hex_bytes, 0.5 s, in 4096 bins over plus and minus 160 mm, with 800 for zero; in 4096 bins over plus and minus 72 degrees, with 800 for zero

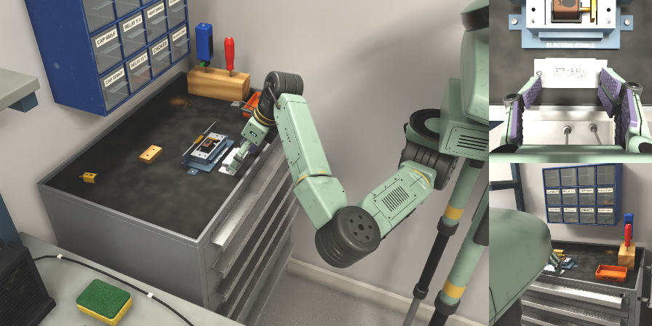R -9 708 942, -38 91 18, 42 0 91, 84. Base. Camera 734, 0 61 79, 100 0 0

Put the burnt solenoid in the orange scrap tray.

A977DE68B7FB6BA8004DC800800800
